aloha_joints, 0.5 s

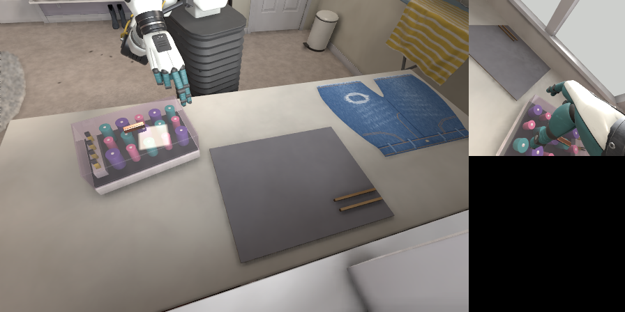R joints 45 43 110 42 -105 19, 539 -409 230, 1 3 -100, 99 -11 1, 96, tips 15 -12 123, 23 106 124, 7 106 126, -10 40 66, -21 39 59. Torso joints 226. Base. Camera 1019 -594 621, -43 38 -82, 58 81 8
[0.790, 0.747, 1.925, 0.731, -1.830, 0.334, 1.00, 0.015, -0.012, 0.123, 0.023, 0.106, 0.124, 0.007, 0.106, 0.126, -0.010, 0.040, 0.066, -0.021, 0.039, 0.059, 0.226, 0.000, 0.000, 0.000]

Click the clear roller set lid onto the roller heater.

done
